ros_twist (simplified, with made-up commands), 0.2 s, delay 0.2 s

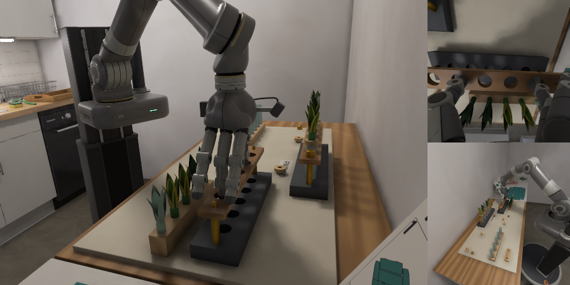R 714 -26 124, 0 0 -100, 50 -87 0, 129, tips 0 -79 176, 30 124 158, 0 73 178, -30 124 157. Camera 1143 -422 380, -74 60 -30, 64 77 -5

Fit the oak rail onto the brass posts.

twist: {linear: {x: 0.001, y: -0.001, z: 0.006}, angular: {x: 0.00, y: 0.00, z: 0.00}}
gripper: {position: 0.135}
thumb: {thumb_x: 0.000, thumb_y: -0.013, thumb_z: -0.001}
index: {index_x: 0.000, index_y: 0.000, index_z: 0.000}
middle: {middle_x: 0.000, middle_y: 0.017, middle_z: -0.002}
ring: {ring_x: 0.000, ring_y: 0.000, ring_z: 0.000}
